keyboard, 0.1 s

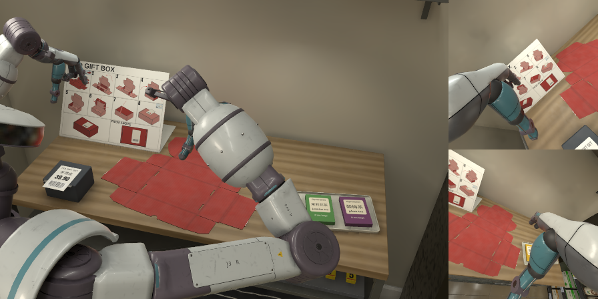R -42 729 1043, 0 100 0, 48 0 88, 119, tips 23 -44 131, 30 159 131, 6 158 132. L -498 757 1373, 0 100 0, -48 0 -88, 85, tips 22 14 152, 21 -130 153, 8 -54 93. Base. Camera 1057, 1 59 81, 100 -2 0

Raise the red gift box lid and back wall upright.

R> f2 w1 q1 thumb 2 2 1 index 0 -2 3 middle 0 -3 3 L> d3 f1 s2 x3 thumb 0 -2 1 index 0 2 1
